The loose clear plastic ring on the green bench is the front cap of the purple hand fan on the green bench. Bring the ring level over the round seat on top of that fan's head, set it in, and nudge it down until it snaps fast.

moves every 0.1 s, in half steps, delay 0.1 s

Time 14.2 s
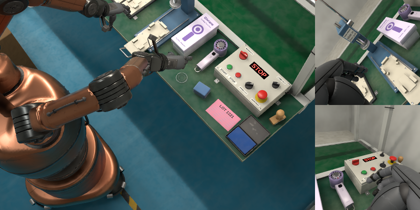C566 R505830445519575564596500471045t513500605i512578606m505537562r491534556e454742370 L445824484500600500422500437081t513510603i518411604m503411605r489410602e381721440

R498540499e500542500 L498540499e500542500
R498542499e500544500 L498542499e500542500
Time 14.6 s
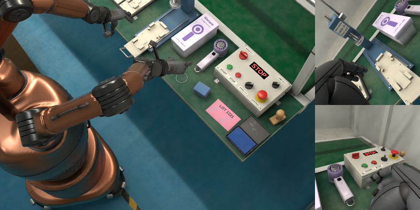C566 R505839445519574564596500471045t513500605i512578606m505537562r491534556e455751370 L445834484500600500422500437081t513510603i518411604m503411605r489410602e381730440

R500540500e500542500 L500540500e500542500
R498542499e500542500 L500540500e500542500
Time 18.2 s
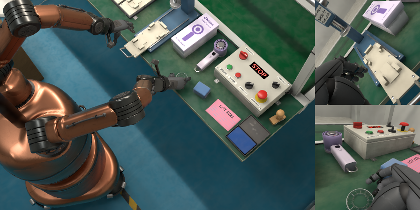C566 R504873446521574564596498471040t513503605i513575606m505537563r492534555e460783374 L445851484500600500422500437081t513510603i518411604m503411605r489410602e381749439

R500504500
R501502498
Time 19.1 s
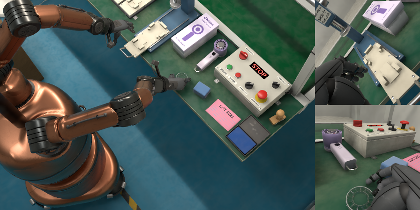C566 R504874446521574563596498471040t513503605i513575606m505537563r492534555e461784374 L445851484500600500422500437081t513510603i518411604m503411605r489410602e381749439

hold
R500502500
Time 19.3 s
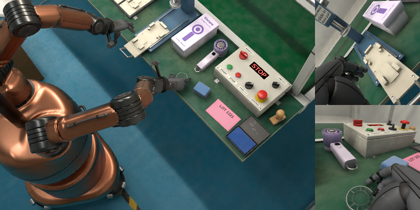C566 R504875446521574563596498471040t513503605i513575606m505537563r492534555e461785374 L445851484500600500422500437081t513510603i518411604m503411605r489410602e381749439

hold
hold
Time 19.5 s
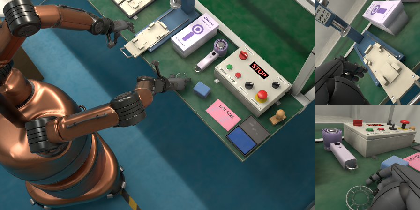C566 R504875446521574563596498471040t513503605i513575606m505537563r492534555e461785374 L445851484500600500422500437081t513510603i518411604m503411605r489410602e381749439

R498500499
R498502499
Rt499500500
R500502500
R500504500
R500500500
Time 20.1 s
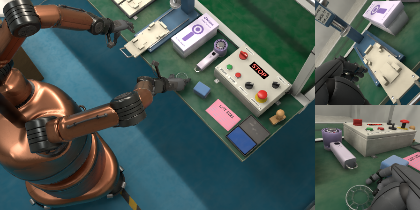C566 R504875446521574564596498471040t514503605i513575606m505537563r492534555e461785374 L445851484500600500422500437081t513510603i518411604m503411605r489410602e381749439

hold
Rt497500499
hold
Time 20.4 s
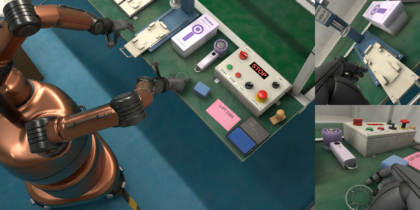C566 R504875446521574564596498471040t513503604i513575606m505537563r492534555e461785374 L445851484500600500422500437081t513510603i518411604m503411605r489410602e381749439

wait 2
Rt499507500i500497499
hold
Ri500497500
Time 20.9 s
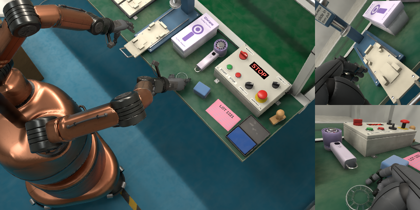C566 R504875446521574564596498471038t513505604i513573605m505537563r492534555e461785374 L445851484500600500422500437081t513510603i518411604m503411605r489410602e381749439

Rt499505500i500494500
Rt499504500
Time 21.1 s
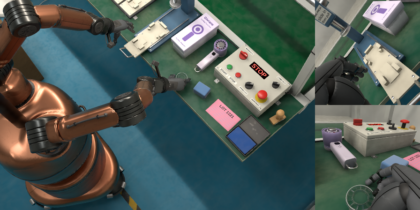C566 R504875446521574564596498471033t513508604i513571605m505537563r492534555e461785374 L445851484500600500422500437081t513510603i518411604m503411605r489410602e381749439

Rt499505501i500495500
Rt499505500i500495500
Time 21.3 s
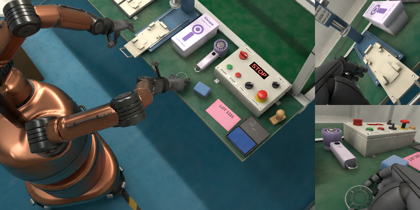C566 R504875446521574564596498471030t513510604i513568605m505537563r492534555e461785374 L445851484500600500422500437081t513510603i518411604m503411605r489410602e381749439

Rt499500500i500498500
R500500500t499503500i500496500m500500499
Rt500507499i501493499m500500497r500500498
hold
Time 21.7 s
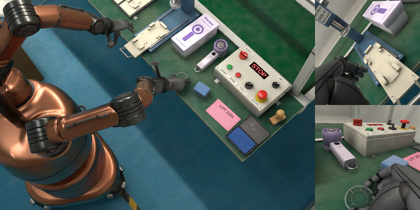C566 R504875446521574564596498471029t513510604i513566605m505537562r492534555e461785374 L445851484500600500422500437081t513510603i518411604m503411605r489410602e381749439

Rt500509499i501493499m500500497r500500497
Ri500494500m500500497
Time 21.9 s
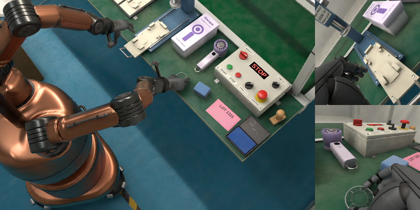C566 R504875446521574564596498471025t514512604i513563605m505537561r492534554e461785374 L445851484500600500422500437081t513510603i518411604m503411605r489410602e381749439

Rr500500498
Rm500500497r500500498
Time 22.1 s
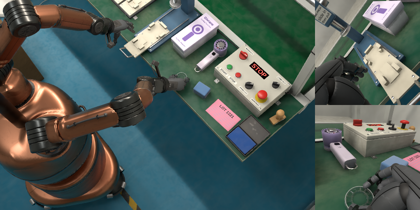C566 R505875446521574564596498471021t515515604i513562605m505537557r492534551e461785374 L445851484500600500422500437081t513510603i518411604m503411605r489410602e381749439

Ri500495499r500500498
Rm500500497r500500498
Rr500501498
hold
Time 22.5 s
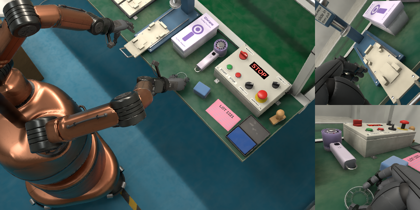C566 R505875446521574564596498471021t515515604i513562605m505537555r492534549e461785374 L445851484500600500422500437081t513510603i518411604m503411605r489410602e381749439

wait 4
R500500500
hold
R499498502
Rm500501500r500501500
R500496500t499503500i500497500
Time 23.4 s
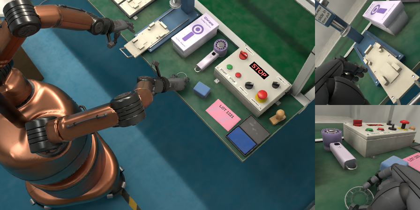C566 R505875446521574563596498471021t514515604i513561605m505537555r492535549e461785374 L445851484500600500422500437081t513510603i518411604m503411605r489410602e381749439

R500496500t499502500i500498500m500500501r500500501
R500494500m500500502
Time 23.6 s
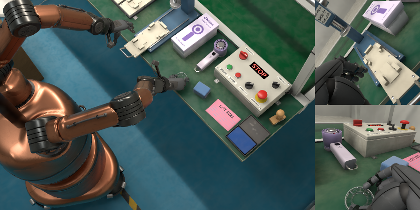C566 R505875446521574563596498471022t514515604i513561605m505537554r492536549e461784374 L445851484500600500422500437081t513510603i518411604m503411605r489410602e381749439

R500494500
R500494500r500499501
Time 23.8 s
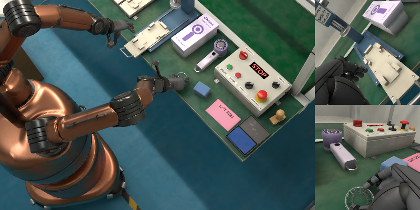C566 R505874446521574563596498471021t513515604i513561605m505537555r492535549e461784374 L445851484500600500422500437081t513510603i518411604m503411605r489410602e381749439

hold
hold
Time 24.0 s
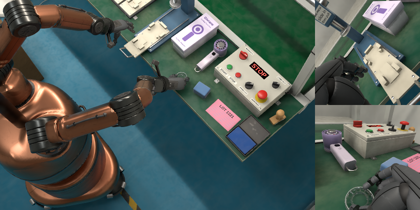C566 R505874446521574563596498471021t513515604i513561605m505537556r492535550e460784374 L445851484500600500422500437081t513510603i518411604m503411605r489410602e381749439

hold
Rm500499501
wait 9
R498498499
R498496499
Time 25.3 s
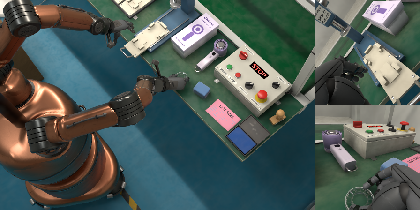C566 R505873446521574563596498471021t513515604i513561605m505536557r492534550e460784374 L445851484500600500422500437081t513510603i518411604m503411605r489410602e381749439

R500492500
R500488500
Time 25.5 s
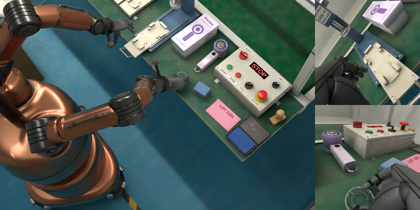C566 R505873446521574563596498471021t513515604i513561605m505536557r492534550e460783374 L445851484500600500422500437081t513510603i518411604m503411605r489410602e381749439

R499484502
R499482502
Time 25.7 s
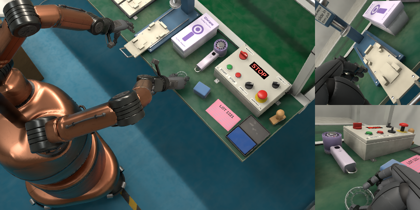C566 R505871446521574563596498471021t513515604i513561605m505536557r492534550e460782374 L445851484500600500422500437081t513510603i518411604m503411605r489410602e381749439

R502482501
R504480501
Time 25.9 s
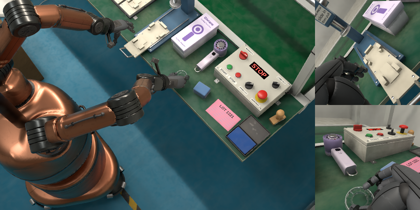C566 R505870446521574563596498471021t513515604i513561605m505536557r492534550e459781374 L445851484500600500422500437081t513510603i518411604m503411605r489410602e381749439

R503478503
R505474504
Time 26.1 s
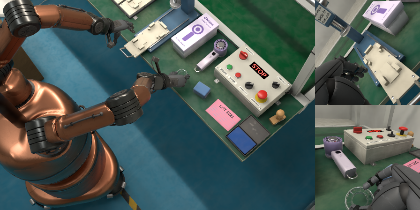C566 R505868446521574564596498471021t513515604i513561605m505536557r492534550e459779373 L445851484500600500422500437081t513510603i518411604m503411605r489410602e381749439

R507474504
R508474507
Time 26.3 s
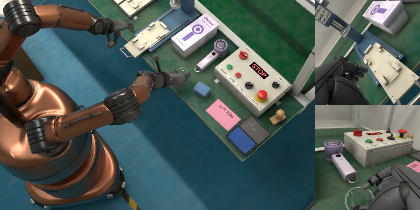C566 R506865447521574563596498471021t513515604i513561605m505536557r492534550e458777373 L445851484500600500422500437081t513510603i518411604m503411605r489410602e381749439

R510474507
R512474508
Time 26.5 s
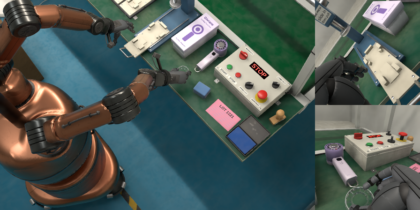C566 R507862447521574564596498471021t513515604i513561605m505536557r492534550e457776374 L445851484500600500422500437081t513510603i518411604m503411605r489410602e381749439

R514474508
R517474512
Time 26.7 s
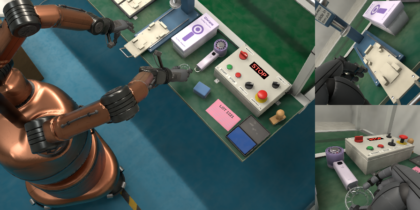C566 R508859448521574563596498471021t513515604i513561605m505536557r492534550e456774374 L445851484500600500422500437081t513510603i518411604m503411605r489410602e381749439

R518476516
R520476517
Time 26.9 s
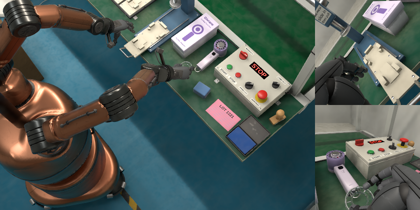C566 R510857450521574563596498471021t513515604i513561605m505536557r492534550e455773374 L445851484500600500422500437081t513510603i518411604m503411605r489410602e381749439

R522478517
R526480518
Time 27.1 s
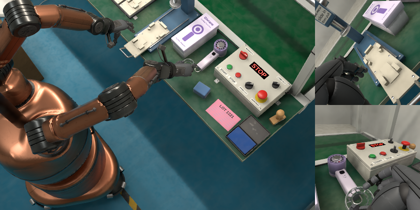C566 R513854452521574564596498471021t513515604i513561605m505536557r492534550e454772376 L445851484500600500422500437081t513510603i518411604m503411605r489410602e381749439

R530484519
R529484521
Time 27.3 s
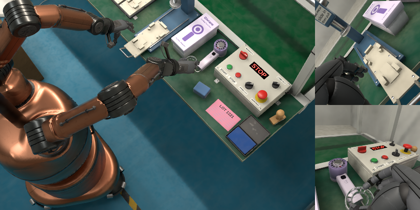C566 R516852454521574563596498471021t513515604i513561605m505536557r492534550e454772377 L445851484500600500422500437081t513510603i518411604m503411605r489410602e381749439

R531484522
R535486523
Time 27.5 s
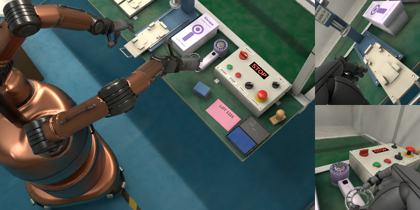C566 R519851456521574563596498471021t513515604i513561605m505536557r492534550e454772379 L445851484500600500422500437081t513510603i518411604m503411605r489410602e381749439

R536488526
R536490526
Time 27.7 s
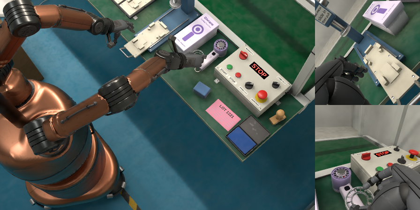C566 R523849459521575563596498471021t513515604i513561605m505536557r492534550e454773382 L445851484500600500422500437081t513510603i518411604m503411605r489410602e381749439

R538492526e506524523
R538494526
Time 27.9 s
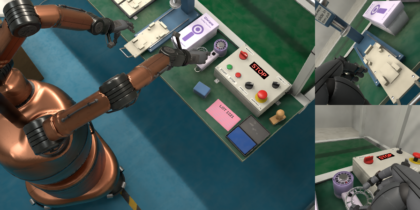C566 R527849462520575563596498471021t513515604i513561605m505536557r492534550e454775385 L445851484500600500422500437081t513510603i518411604m503411605r489410602e381749439

R538494526
R536494528
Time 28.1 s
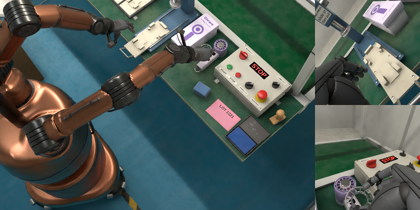C566 R531848464520575563596498471021t513515604i513561605m505536557r492534550e455778388 L445851484500600500422500437081t513510603i518411604m503411605r489410602e381749439

R534496525
R535498523
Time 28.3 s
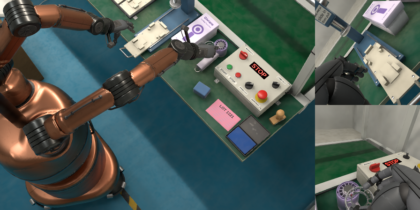C566 R535847467520575563596498471021t513515604i513561605m505536557r492534550e455782391 L445851484500600500422500437081t513510603i518411604m503411605r489410602e381749439

R535498523
R531498522
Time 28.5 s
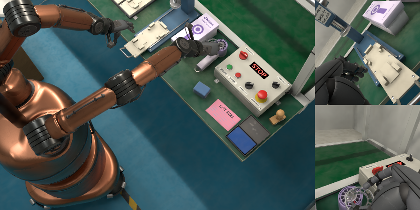C566 R539847470520575563596498471021t513515604i513561605m505536557r492534550e456786394 L445851484500600500422500437081t513510603i518411604m503411605r489410602e381749439

R528500519
R526500518
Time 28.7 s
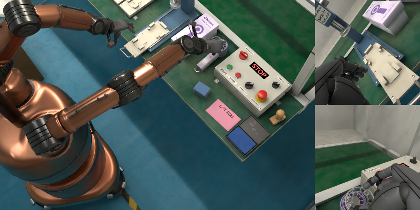C566 R542847472520575563596498471021t513515604i513561605m505536557r492534550e457791396 L445851484500600500422500437081t513510603i518411604m503411605r489410602e381749439

R523498515
R517498512
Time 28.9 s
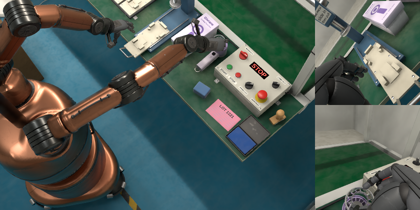C566 R545848474520575563596498471021t513515604i513561605m505536557r492534550e457796398 L445851484500600500422500437081t513510603i518411604m503411605r489410602e381749439

R510500507
R505500506
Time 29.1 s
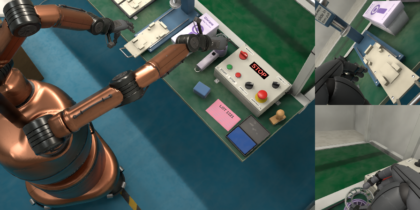C566 R547848475520575563596498471021t513515604i513561605m505536557r492534550e457802401 L445851484500600500422500437081t513510603i518411604m503411605r489410602e381749439

hold
hold
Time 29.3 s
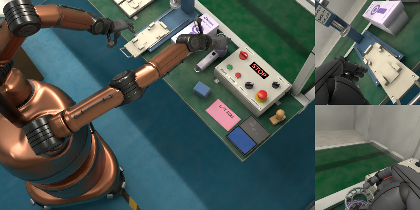C566 R547848476521575563596498471021t513515604i513561605m505536557r492534550e456803402 L445851484500600500422500437081t513510603i518411604m503411605r489410602e381749439

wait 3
R500498500
R500496500
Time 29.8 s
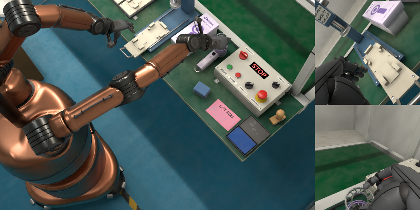C566 R547848476521574563596498471021t513515604i513561605m505536557r492534550e456803402 L445851484500600500422500437081t513510603i518411604m503411605r489410602e381749439

hold
R500498500
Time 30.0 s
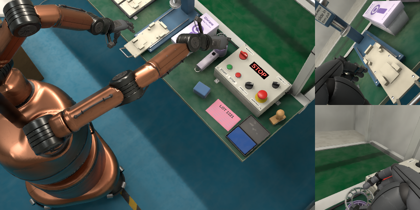C566 R547847476521574563596498471021t513515604i513561605m505536557r492534550e456803402 L445851484500600500422500437081t513510603i518411604m503411605r489410602e381749439

hold
hold
R500506500e500506500 L500498500e497504495
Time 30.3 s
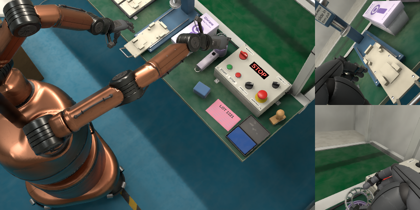C566 R547847476521574563596498471021t513515604i513561605m505536557r492534550e456803402 L445851484500600500422500437081t513510603i518411604m503411605r489410602e381749439

R500514500e500516500 Le493510489
R500524500e500524500 Le490516484
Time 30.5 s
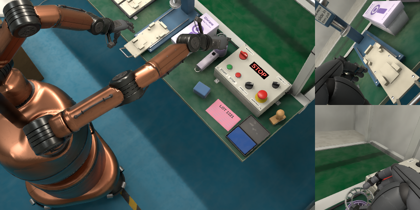C566 R547849476521574564596498471021t513515604i513561605m505536557r492534550e456805402 L445851484500600500422500437081t513510603i518411604m503411605r489410602e380750438

R500528500e500528500 Le487520481
R498528499e500530500 Le487520481
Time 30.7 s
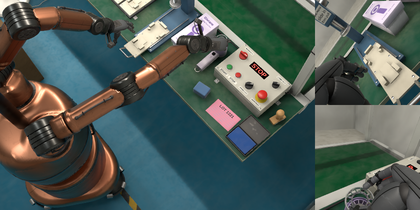C566 R547851476521574564596498471021t513515604i513561605m505536557r492534550e456806402 L445851484500600500422500437081t513510603i518411604m503411605r489410602e380751437

R498524499e501526498 Le490520484
R501516498e501518498 L498500499
